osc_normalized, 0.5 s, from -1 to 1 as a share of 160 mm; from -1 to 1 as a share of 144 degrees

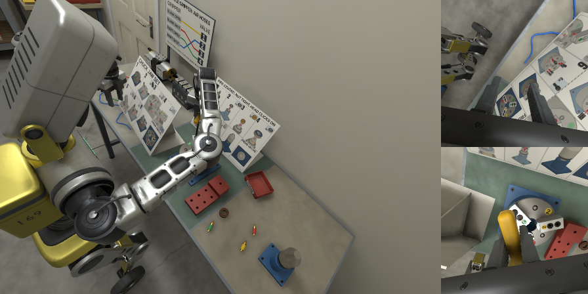R 525 -21 230, 1 -1 -100, 45 -89 1, 17. L 309 270 212, 0 0 -100, 94 35 0, 43. Base. Camera 54 -445 820, 57 33 -75, 69 -69 21

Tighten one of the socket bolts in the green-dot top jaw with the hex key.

[0.002, -0.002, -0.053, 0.004, 0.003, 0.004, 0.99, 0.000, 0.000, 0.000, 0.000, 0.000, 0.000, 0.22, 0.000, 0.000, 0.000]
